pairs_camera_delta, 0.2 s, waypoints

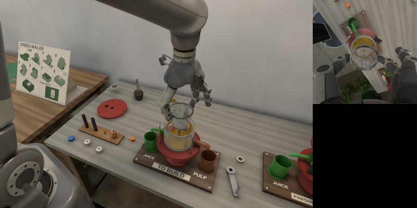R 82 14 608, 4 78 63, 82 -39 42, 76, tips 0 -53 176, 30 94 176, 0 47 178, -30 94 176. Base. Camera 658, -3 -79 -61

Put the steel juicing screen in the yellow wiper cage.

position x=-1 y=+9 z=+6 rotation rx=-0.2 ry=-0.1 rz=+0.1 grip=-14 thumb thumb_x=+0 thumb_y=+11 thumb_z=-1 index index_x=+0 index_y=+0 index_z=+0 middle middle_x=+0 middle_y=-16 middle_z=-2 ring ring_x=+0 ring_y=+0 ring_z=+0 | base forward=+0 left=+0 turn_left=+0.0
